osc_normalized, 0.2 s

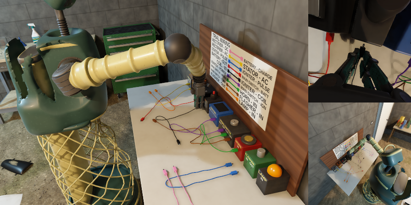R 752 -42 62, 0 0 -100, 2 -100 0, 13. Base. Camera 355 -1246 850, 8 86 -51, 99 -14 -9

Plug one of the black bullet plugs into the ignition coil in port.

[0.029, 0.018, 0.009, 0.000, 0.000, 0.000, 1.00, 0.000, 0.000, 0.000]
